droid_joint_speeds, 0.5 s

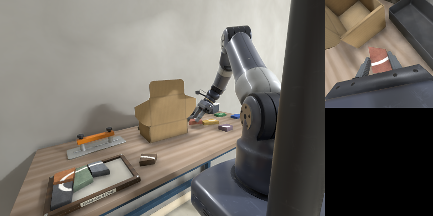R joints 32 56 68 39 71 -121, 571 -160 56, 20 58 -79, 95 -33 0, 51. Torso joints 519. Base. Camera -143 374 322, 89 -40 -21, -41 -91 -5

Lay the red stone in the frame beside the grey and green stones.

[0.14, -0.16, 0.04, -0.02, 0.07, 0.10, 0.62, 0.000, 0.000, 0.000, 0.000]
